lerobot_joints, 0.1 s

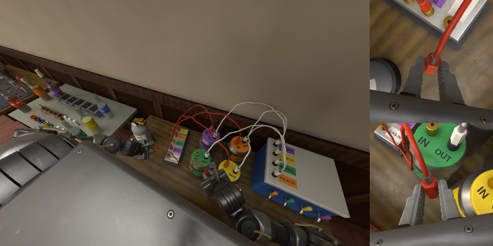R joints 31 17 -96 127 43 -85 -2, 337 28 989, 45 40 -80, 82 -54 20, 21. L joints -9 67 -42 116 -13 -36 26, 345 393 876, 47 -13 -87, -77 -55 -33, 21. Torso joints 919. Base. Camera 118 36 1610, 56 30 -77, 47 -88 0
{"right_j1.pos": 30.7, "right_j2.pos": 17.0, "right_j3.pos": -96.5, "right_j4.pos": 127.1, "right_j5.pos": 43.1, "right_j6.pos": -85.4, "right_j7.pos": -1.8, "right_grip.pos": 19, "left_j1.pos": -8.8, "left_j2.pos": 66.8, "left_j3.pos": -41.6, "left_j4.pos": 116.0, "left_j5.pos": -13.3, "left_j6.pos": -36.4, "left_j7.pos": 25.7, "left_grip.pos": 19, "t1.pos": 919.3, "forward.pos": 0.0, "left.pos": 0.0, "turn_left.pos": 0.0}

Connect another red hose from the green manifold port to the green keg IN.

{"right_j1.pos": 32.0, "right_j2.pos": 14.4, "right_j3.pos": -95.7, "right_j4.pos": 124.5, "right_j5.pos": 44.6, "right_j6.pos": -79.0, "right_j7.pos": 2.6, "right_grip.pos": 0, "left_j1.pos": -2.0, "left_j2.pos": 64.7, "left_j3.pos": -39.3, "left_j4.pos": 110.5, "left_j5.pos": -20.5, "left_j6.pos": -26.2, "left_j7.pos": 34.3, "left_grip.pos": 0, "t1.pos": 919.4, "forward.pos": 0.0, "left.pos": 0.0, "turn_left.pos": 0.0}
